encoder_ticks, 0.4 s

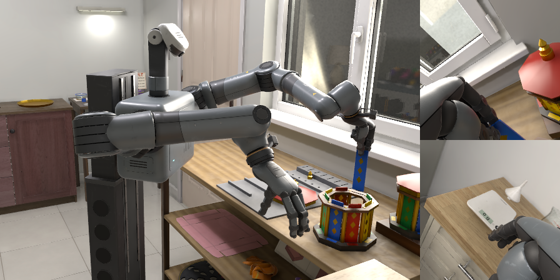R joints 47 102 -36 119 -107 77 -111, 500 -328 226, 0 0 -100, 85 -53 0, 96, tips 17 -13 122, 29 106 123, 6 107 125, -18 107 121. L joints 107 42 -96 81 78 -99 117, 686 140 277, 4 7 -100, -48 -87 -8, 0, tips 16 -39 123, 24 -54 125, 6 -54 124, -13 -42 57. Torso joints 609. Base. Camera 601 -1248 665, -28 92 -27, 96 29 2
2584,3214,1641,3402,831,2928,788,96,17,-13,122,29,106,123,6,107,125,-18,107,121,3261,2523,958,2966,2930,924,3379,0,16,-39,123,24,-54,125,6,-54,124,-13,-42,57,609,0,0,2048

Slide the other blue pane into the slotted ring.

2585,3213,1641,3402,830,2928,788,96,17,-13,122,29,106,124,6,107,125,-18,107,121,3253,2526,955,2975,2923,928,3395,0,21,-68,110,23,-38,118,6,-40,117,-13,-41,57,609,0,0,2048
